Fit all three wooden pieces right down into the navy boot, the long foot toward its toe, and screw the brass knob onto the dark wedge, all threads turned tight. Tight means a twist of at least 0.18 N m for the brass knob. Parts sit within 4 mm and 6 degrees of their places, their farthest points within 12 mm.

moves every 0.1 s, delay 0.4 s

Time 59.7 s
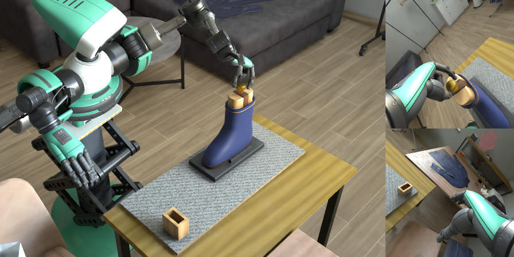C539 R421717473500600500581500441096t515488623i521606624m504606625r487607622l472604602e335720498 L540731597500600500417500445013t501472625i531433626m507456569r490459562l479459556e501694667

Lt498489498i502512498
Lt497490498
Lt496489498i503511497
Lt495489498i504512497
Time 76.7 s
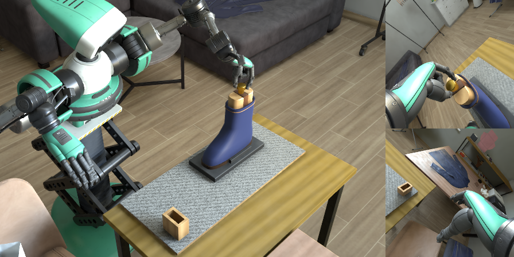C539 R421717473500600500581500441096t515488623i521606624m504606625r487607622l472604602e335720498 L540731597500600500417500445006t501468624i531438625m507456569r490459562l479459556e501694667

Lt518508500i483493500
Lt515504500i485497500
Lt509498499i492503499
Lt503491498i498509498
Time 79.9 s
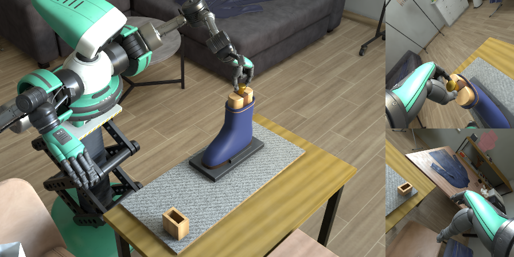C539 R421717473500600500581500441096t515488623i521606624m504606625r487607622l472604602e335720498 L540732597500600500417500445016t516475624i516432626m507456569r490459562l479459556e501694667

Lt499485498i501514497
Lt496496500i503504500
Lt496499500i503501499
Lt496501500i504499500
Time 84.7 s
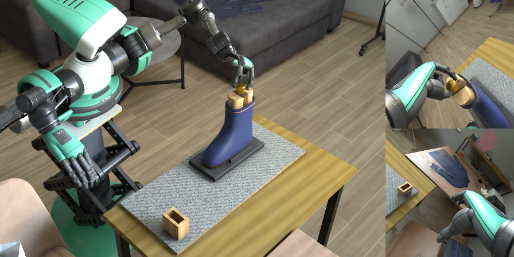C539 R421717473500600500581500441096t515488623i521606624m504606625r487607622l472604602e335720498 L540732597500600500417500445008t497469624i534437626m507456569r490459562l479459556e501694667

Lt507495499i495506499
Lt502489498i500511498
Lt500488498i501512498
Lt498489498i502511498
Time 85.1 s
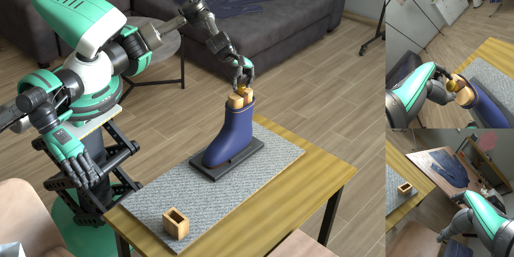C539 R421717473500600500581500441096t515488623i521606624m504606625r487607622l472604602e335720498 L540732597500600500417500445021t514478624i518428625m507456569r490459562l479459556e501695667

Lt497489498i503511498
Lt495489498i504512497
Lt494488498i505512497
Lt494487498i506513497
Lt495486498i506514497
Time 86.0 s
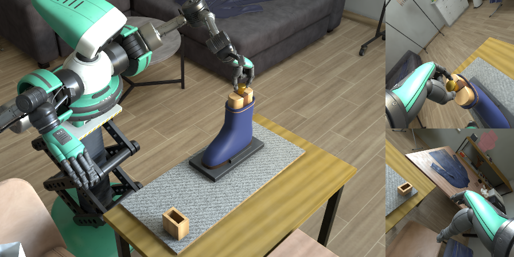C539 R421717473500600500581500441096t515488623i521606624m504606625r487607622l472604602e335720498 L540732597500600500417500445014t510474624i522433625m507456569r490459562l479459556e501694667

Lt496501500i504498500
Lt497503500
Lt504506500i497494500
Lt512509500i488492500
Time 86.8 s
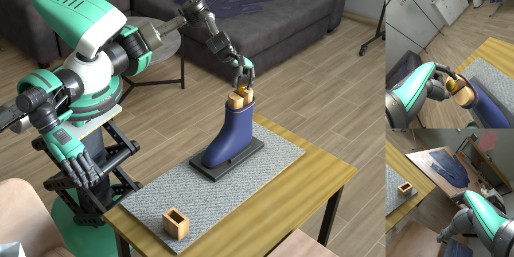C539 R421717473500600500581500441096t515488623i521606624m504606625r487607622l472604602e335720498 L540732597500600500417500445010t498471624i533436625m507456569r490459562l479459556e501695667

Lt501488498i501513498
Lt498490498i502513497
Lt497490498
L499500500t496490498i504512497
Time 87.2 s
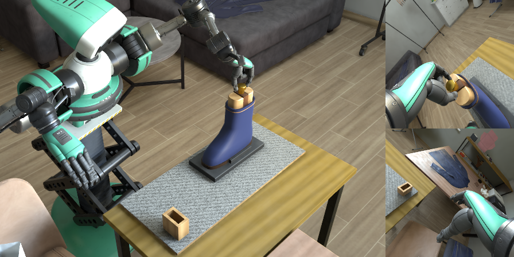C539 R421717473500600500581500441096t515488623i521606624m504606625r487607622l472604602e335720498 L540732597500600500417500445019t517477624i515429626m507456569r490459562l479459556e501695667

Lt495489498i505512497
Lt494488498i506513497
Lt494487498i506514497
Lt495486498i504515497
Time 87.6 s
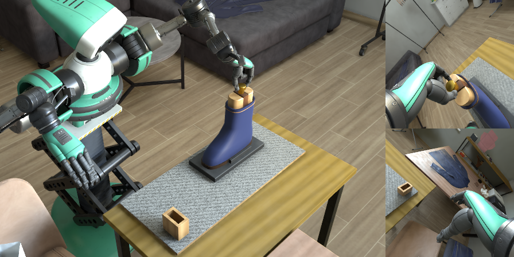C539 R421717473500600500581500441096t515488623i521606624m504606625r487607622l472604602e335720498 L540732597500600500417500445015t516474624i515431625m507456569r490459562l479459556e501695667

Lt497485498i502515497
Li500514497
Lt496497500i503503499
Lt495500500i504500500
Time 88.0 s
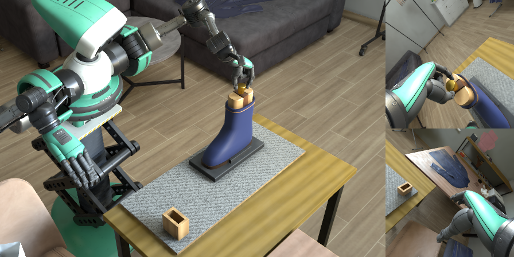C539 R421717473500600500581500441096t515488623i521606624m504606625r487607622l472604602e335720498 L540732597500600500417500445012t507472624i526434626m507456569r490459562l479459556e501694667

Lt496502500i503498500
Lt500504500i499495500
Lt509508500i492492500
Lt516509500i484492500
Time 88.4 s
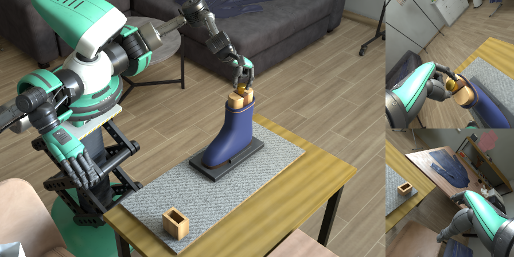C539 R421717473500600500581500441096t515488623i521606624m504606625r487607622l472604602e335720498 L540732597500600500417500445006t500468624i532438625m507456569r490459562l479459556e501694667

Lt518507500i483494500
Lt512501499i489500499
Lt505493499i496507499
Lt501488498i501512498
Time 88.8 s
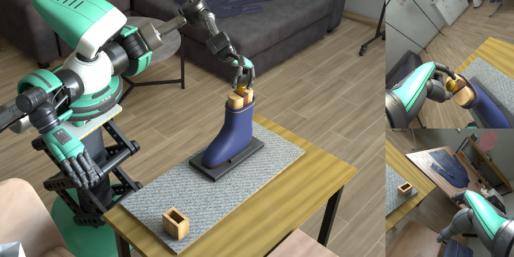C539 R421717473500600500581500441096t515488623i521606624m504606625r487607622l472604602e335720498 L540732597500600500417500445015t503474624i528432626m507456569r490459562l479459556e501695667

Lt498489498i502513498
hold
Lt496490498i503512497
Lt495489498i505512497
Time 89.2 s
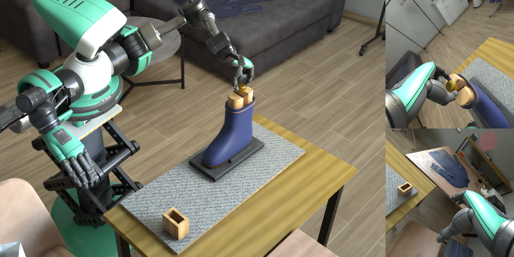C539 R421717473500600500581500441096t515488623i521606624m504606625r487607622l472604602e335720498 L540732597500600500417500445016t518475624i515430625m507456569r490459562l479459556e501695667

Lt494488498i506513497
Lt494487498i506513497
Lt495486498i505514497
Lt496485498i503515497
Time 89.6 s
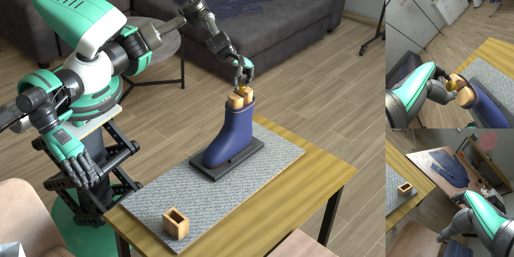C539 R421717473500600500581500441096t515488623i521606624m504606625r487607622l472604602e335720498 L540732597500600500417500445015t516474624i516432625m507456569r490459562l479459556e501695667

Lt499485498i501514497
Lt496496500i503504500
Lt496499500i503501500
Lt495501500i503498500
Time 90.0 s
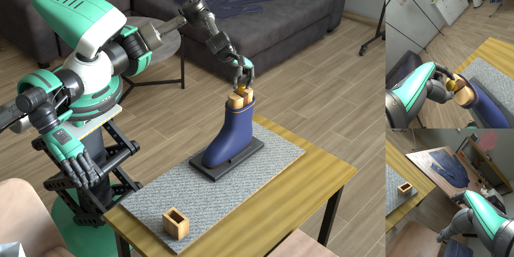C539 R421717473500600500581500441096t515488623i521606624m504606625r487607622l472604602e335720498 L540732597500600500417500445011t505471624i527435625m507456569r490459562l479459556e501694667

Lt498503500i501497500
Lt505507500i495493500
Lt514509500i487492500
Lt519507500i483493500
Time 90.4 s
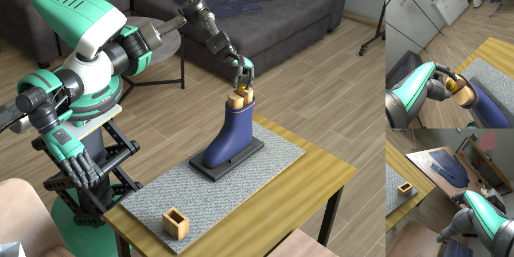C539 R421717473500600500581500441096t515488623i521606624m504606625r487607622l472604602e335720498 L540732597500600500417500445007t499469624i533438626m507456569r490459562l479459556e501694667

Lt515503499i487498499
Lt508496499i494504499
Lt502490498i499510498
Lt500487498i501513498
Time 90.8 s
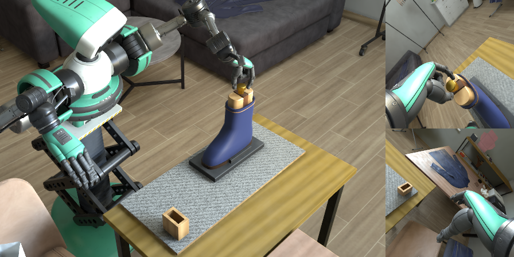C539 R421717473500600500581500441096t515488623i521606624m504606625r487607622l472604602e335720498 L540732597500600500417500445018t507476624i525430626m507456569r490459562l479459556e501695667

L499500500t497490499
Li502512498
Lt495490498i504512497
Lt494489498i506513497
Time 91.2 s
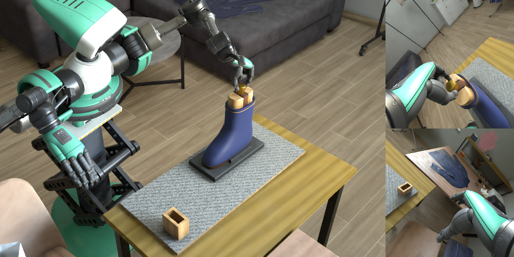C539 R421717473500600500581500441096t515488623i521606624m504606625r487607622l472604602e335720498 L540732597500600500417500445015t518474624i515431625m507456569r490459562l479459556e501695667

Lt493488498i506514497
Lt494487498i505514497
Lt495486498i503515497
Lt497485498i502515497
Li500514497
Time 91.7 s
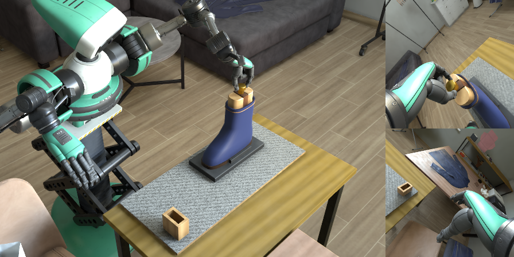C539 R421717473500600500581500441096t515488623i521606624m504606625r487607622l472604602e335720498 L540732597500600500417500445014t514473624i519432626m507456569r490459562l479459556e501694667

Lt496498500i503503500
Lt495501500i503499500
Lt496503500i503497500
Lt502505500i498494500
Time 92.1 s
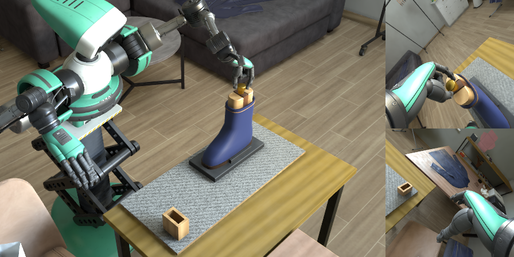C539 R421717473500600500581500441096t515488623i521606624m504606625r487607622l472604602e335720498 L540732597500600500417500445008t503470624i529437626m507456569r490459562l479459556e501694667

Lt511508500i490492500
Lt517508500i483492500
Lt517506499i484495499
Lt510499499i491502499
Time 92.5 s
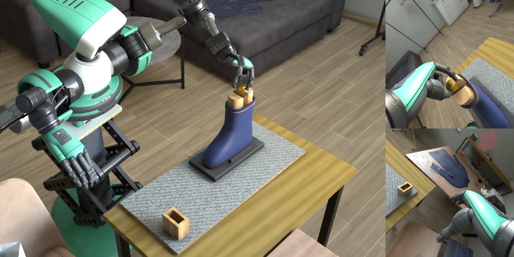C539 R421717473500600500581500441096t515488623i521606624m504606625r487607622l472604602e335720498 L540732597500600500417500445007t497469624i534437626m507456569r490459562l479459556e501695667

Lt504492499i497509499
Lt501488498i501513498
Lt498489499i502513498
Lt497490498
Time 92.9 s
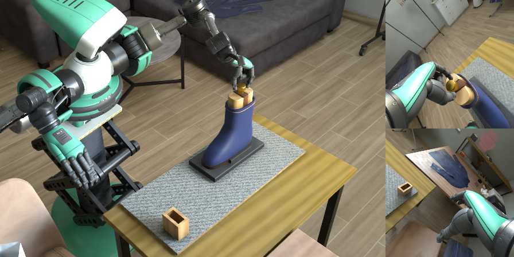C539 R421717473500600500581500441096t515488623i521606624m504606625r487607622l472604602e335720498 L540732597500600500417500445020t514478624i518428626m507456569r490459562l479459556e501695667

Lt496490498i504512497
Lt495489498i505513497
Lt494488498i506513497
Lt494487498i505514497
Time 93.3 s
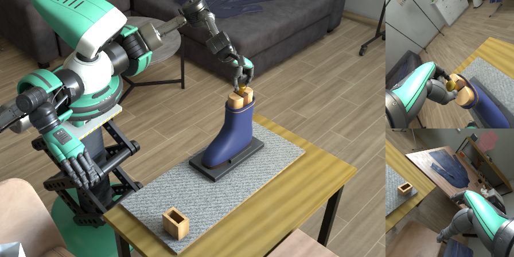C539 R421717473500600500581500441096t515488623i521606624m504606625r487607622l472604602e335720498 L540732597500600500417500445015t517474624i515431625m507456569r490459562l479459556e501695667

Lt495486498i504515497
Lt497485498i503515497
Lt499485498i501515496
Lt496496500i503504499
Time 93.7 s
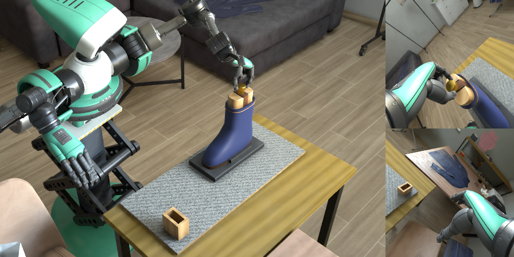C539 R421717473500600500581500441096t515488623i521606624m504606625r487607622l472604602e335720498 L540732597500600500417500445014t512473624i521432626m507456569r490459562l479459556e501695667

Lt496500500i504500500
Lt496502500i503498500
Lt500504500i501496500
Lt507508500i493493500
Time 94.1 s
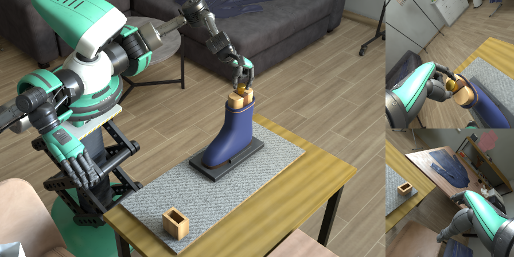C539 R421717473500600500581500441096t515488623i521606624m504606625r487607622l472604602e335720498 L540732597500600500417500445006t501468624i530438626m507456569r490459562l479459556e501695667

Lt515509500i485492500
Lt518507500i483494500
Lt513502499i488499499
Lt507495499i495506499
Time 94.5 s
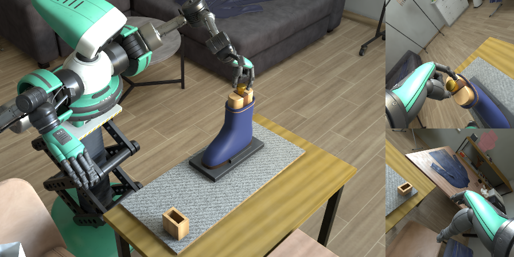C539 R421717473500600500581500441096t515488623i521606624m504606625r487607622l472604602e335720498 L540732597500600500417500445008t497470624i534436625m507456569r490459562l479459556e501695667

Lt502489498i500511498
Lt500488498i501513498
Lt497490498i502512498
Lt496490498i503512497
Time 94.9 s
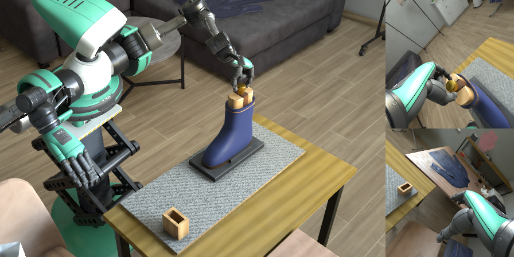C539 R421717473500600500581500441096t515488623i521606624m504606625r487607622l472604602e335720498 L540732597500600500417500445021t516478624i516429625m507456569r490459562l479459556e501695667

Lt495490498i504512497
Lt494489498i505513497
Lt494487498i506513497
Lt494486498i505514497
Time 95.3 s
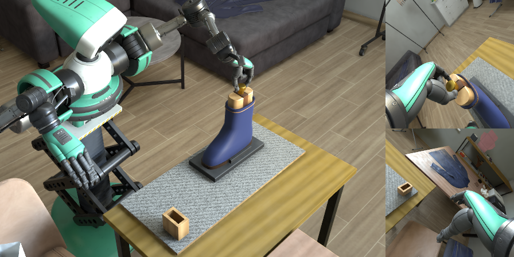C539 R421717473500600500581500441096t515488623i521606624m504606625r487607622l472604602e335720498 L540732597500600500417500445015t517474624i515431625m507456569r490459562l479459556e501695667

Lt496485498i504515497
Lt498485498i502515497
hold
Lt496498500i503502500
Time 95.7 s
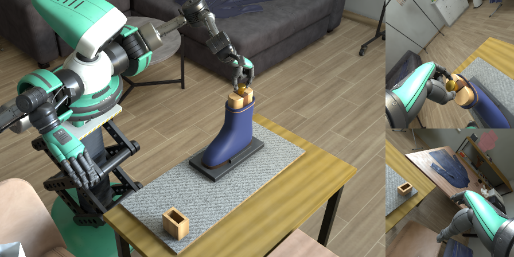C539 R421717473500600500581500441096t515488623i521606624m504606625r487607622l472604602e335720498 L540732597500600500417500445014t510473624i522433626m507456569r490459562l479459556e501695667

Lt495502500i503498500
Lt497503500i502497500
Lt503506500i496493500
Lt512509500i489491500
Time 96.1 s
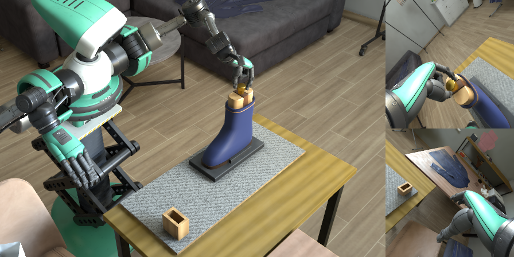C539 R421717473500600500581500441096t515488623i521606624m504606625r487607622l472604602e335720498 L540732597500600500417500445006t501468624i531439625m507456569r490459562l479459556e501695667

Lt518508500i483493500
L500500500t516504500i486497500
Lt509497499i492503499
Lt503491498i498510498
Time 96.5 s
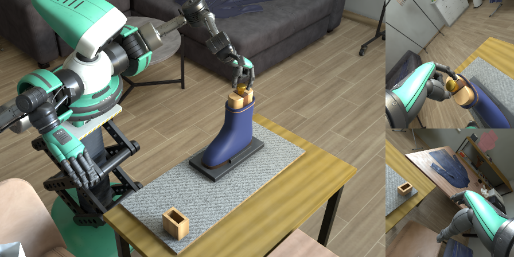C539 R421717473500600500581500441096t515488623i521606624m504606625r487607622l472604602e335720498 L540732597500600500417500445010t498471624i533435626m507456569r490459562l479459556e501695667

Lt501487498i501513498
Lt498490499i502513498
Lt497490499
Lt496490498i504512497
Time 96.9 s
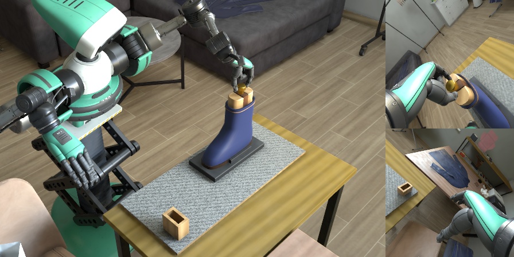C539 R421717473500600500581500441096t515488623i521606624m504606625r487607622l472604602e335720498 L540732597500600500417500445020t517477624i515429625m507456569r490459562l479459556e501695667

Lt494489498i505513497
Lt493488498i506513497
Lt494487498i506514497
Lt495486498i504515497
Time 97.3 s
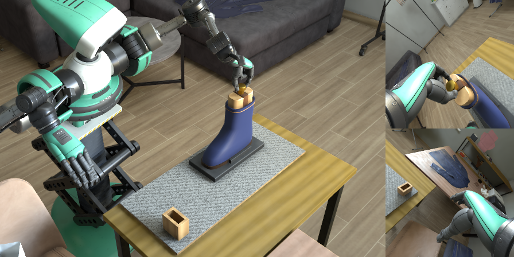C539 R421717473500600500581500441096t515488623i521606624m504606625r487607622l472604602e335720498 L540732597500600500417500445015t517474624i516431626m507456569r490459562l479459556e501695667

Lt497485498i502515497
Lt499485498
Lt496497499i503503499
Lt495500500i504500500
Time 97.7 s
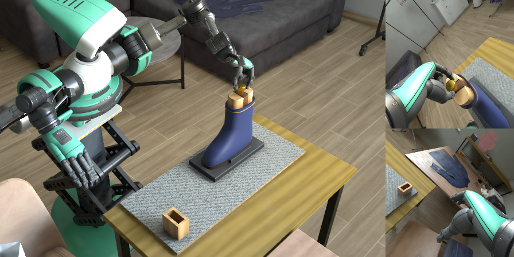C539 R421717473500600500581500441096t515488623i521606624m504606625r487607622l472604602e335720498 L540732597500600500417500445012t507472625i526434626m507456569r490459562l479459556e501695667

Lt495501500i504499500
Lt500504500i499496500
Lt509508500i491492500
Lt517509500i485491500
